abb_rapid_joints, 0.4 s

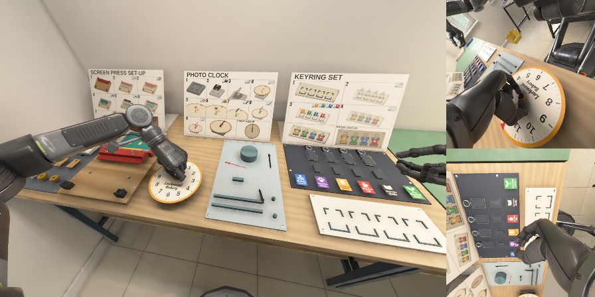R joints 95 79 -61 100 -76 92 -26, 498 -378 972, 56 67 -50, -32 -38 -87, 10, tips 15 35 124, 23 59 125, 6 59 125, -10 41 66, -22 39 60. L joints 104 59 -97 94 130 -80 -83, 450 238 842, -1 -3 -100, 40 92 -3, 4, tips 17 -33 106, 18 -60 108, 7 -45 63, -10 -43 56, -22 -42 51. Torso joints 171. Base. Head 10 32. Camera 173 15 1257, 73 15 -67, 17 -99 -3
T_ROB_R: MoveAbsJ [94.7,78.6,-61.2,99.8,-76.3,92.4,-26.3], vmax, fine, tool0;
T_ROB_R: g_MoveTo 9.6;
T_ROB_R: Set_thumb [15.1,34.5,124.3];
T_ROB_R: Set_index [23.2,59.0,125.2];
T_ROB_R: Set_middle [5.9,59.2,125.0];
T_ROB_R: Set_ring [-10.2,40.5,65.6];
T_ROB_R: Set_little [-21.6,39.3,59.5];
T_ROB_L: MoveAbsJ [104.5,58.6,-96.7,94.2,130.3,-80.0,-83.0], vmax, fine, tool0;
T_ROB_L: g_MoveTo 4.5;
T_ROB_L: Set_thumb [17.3,-32.8,106.2];
T_ROB_L: Set_index [18.0,-59.7,108.3];
T_ROB_L: Set_middle [6.6,-44.8,62.6];
T_ROB_L: Set_ring [-10.3,-42.8,55.6];
T_ROB_L: Set_little [-22.1,-41.6,50.6];
Set_torso [171.1];
Set_base [0.0,0.0,0.0];
Set_head [9.9,32.0];

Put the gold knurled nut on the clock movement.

T_ROB_R: MoveAbsJ [95.1,78.7,-61.0,100.0,-76.1,92.7,-26.2], vmax, fine, tool0;
T_ROB_R: g_MoveTo 9.2;
T_ROB_R: Set_thumb [15.2,34.8,124.3];
T_ROB_R: Set_index [23.2,59.1,125.2];
T_ROB_R: Set_ring [-10.2,40.3,66.1];
T_ROB_R: Set_little [-21.3,39.4,59.6];
T_ROB_L: MoveAbsJ [106.2,42.5,-99.5,84.2,126.6,-107.2,-122.7], vmax, fine, tool0;
T_ROB_L: g_MoveTo 0.0;
T_ROB_L: Set_thumb [17.2,-39.7,102.3];
T_ROB_L: Set_index [20.0,-48.7,102.3];
T_ROB_L: Set_middle [6.6,-44.3,63.3];
T_ROB_L: Set_ring [-10.7,-42.2,56.2];
T_ROB_L: Set_little [-21.8,-41.6,50.6];
Set_torso [169.2];
Set_head [9.8,32.0];
